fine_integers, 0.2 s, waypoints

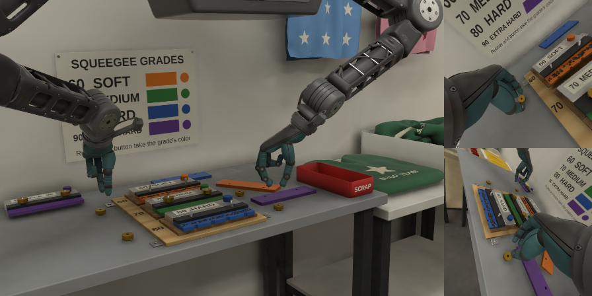R 35 -139 926, 0 2 -100, 78 63 1, 16, tips 15 31 125, 24 62 125, 7 63 125, -10 40 66. L 259 194 924, 0 -2 -100, -97 22 0, 20, tips 15 -29 124, 23 -64 126, 6 -63 126, -10 -40 66. Base. Camera -773 578 1236, 80 -56 -21, -58 -82 -3
3454,-13854,92569,-13472,-28342,-272,1625,1478,3106,12475,2410,6166,12535,652,6296,12526,-999,4044,6608,25877,19411,92447,19522,-24473,233,2006,1513,-2867,12435,2349,-6438,12579,591,-6310,12565,-999,-4043,6582,0,0,0

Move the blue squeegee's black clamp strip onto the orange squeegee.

3446,-12325,92340,-15909,-26788,-801,937,1559,3511,12324,2360,5948,12483,652,6256,12522,-1002,4044,6619,20776,18243,92265,19766,-23932,698,1342,1500,-3195,12438,2345,-6092,12578,590,-6045,12517,-997,-4034,6507,1,-3,-1
